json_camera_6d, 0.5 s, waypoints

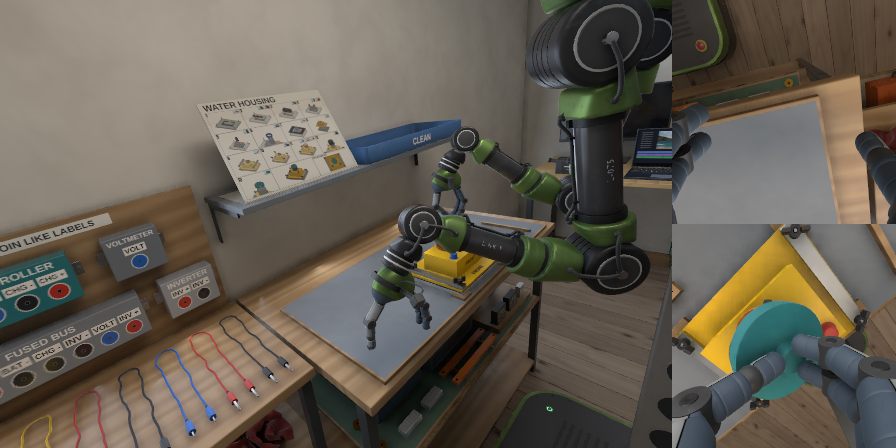R 370 -32 1025, 25 90 36, 97 -26 -1, 7, tips 0 -8 141, 12 14 146, -12 17 147. L 131 226 669, 15 93 34, -91 26 -31, 109, tips 0 64 146, 12 -63 147, -12 -63 147. Base. Camera 586, -16 -92 -35
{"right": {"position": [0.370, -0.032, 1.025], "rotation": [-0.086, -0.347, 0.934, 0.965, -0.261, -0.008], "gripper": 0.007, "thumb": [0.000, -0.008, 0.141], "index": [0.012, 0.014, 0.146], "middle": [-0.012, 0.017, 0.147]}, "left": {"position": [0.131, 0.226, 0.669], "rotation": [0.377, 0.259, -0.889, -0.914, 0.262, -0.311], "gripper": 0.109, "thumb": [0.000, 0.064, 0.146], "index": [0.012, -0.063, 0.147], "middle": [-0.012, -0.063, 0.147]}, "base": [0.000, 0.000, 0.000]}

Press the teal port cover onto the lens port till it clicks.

{"right": {"position": [0.355, -0.018, 1.009], "rotation": [-0.104, -0.338, 0.935, 0.964, -0.266, 0.011], "gripper": 0.000, "thumb": [0.000, 0.009, 0.133], "index": [0.012, -0.003, 0.138], "middle": [-0.012, -0.004, 0.138]}, "left": {"position": [0.131, 0.226, 0.669], "rotation": [0.377, 0.259, -0.889, -0.914, 0.261, -0.311], "gripper": 0.110, "thumb": [0.000, 0.064, 0.146], "index": [0.012, -0.063, 0.147], "middle": [-0.012, -0.063, 0.147]}, "base": [0.000, 0.000, 0.000]}
